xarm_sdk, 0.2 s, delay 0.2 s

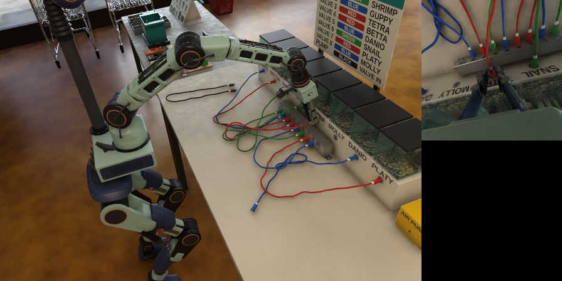R 714 -191 112, 32 0 -95, -1 100 0, 22. Base. Camera 71 -1128 929, 19 75 -63, 94 -32 -10
arm.set_servo_cartesian([714.0, -191.4, 111.7, 180.0, 18.5, -179.3])
arm.set_gripper_position(133)
base.move(0.0, 0.0, 0.0)

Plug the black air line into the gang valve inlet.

arm.set_servo_cartesian([677.3, -111.0, 144.5, 179.9, 18.6, -180.7])
arm.set_gripper_position(183)
